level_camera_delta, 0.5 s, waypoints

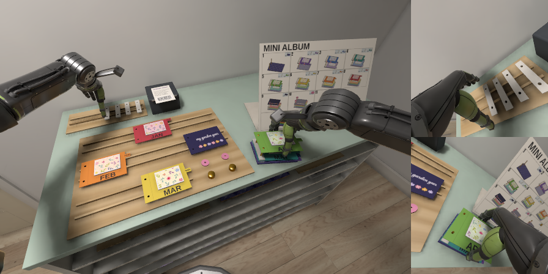R 233 411 386, 0 100 -1, -6 1 100, 86, tips 15 -2 125, 24 98 126, 6 98 125, -10 42 56, -22 42 51. L -403 417 576, -10 99 -3, 43 2 -90, 96, tips 15 12 123, 21 -105 125, 4 -106 125, -12 -107 122, -27 -101 104. Base. Head 6 46. Camera 1271, 0 72 70, 100 0 0

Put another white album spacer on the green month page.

R500527500500500500485t500511501i500493501m500495500r499500501l500500500 L500531502497501499500t500501499i500498499m500500500r500501500l499497498 B500500500
